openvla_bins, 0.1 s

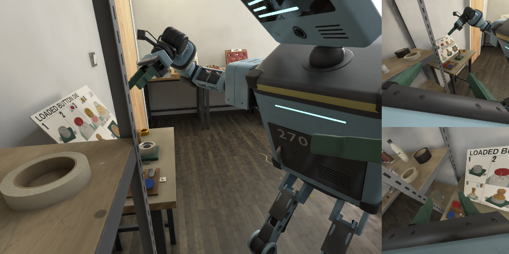R -166 -126 614, -54 77 -34, -64 -12 76, 62. L 180 25 260, -73 -8 68, 67 10 73, 110. Base. Camera 449, -5 -91 -40

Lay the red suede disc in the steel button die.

124 147 129 135 134 123 143 128 128 128 128 128 128 255 128 128 128
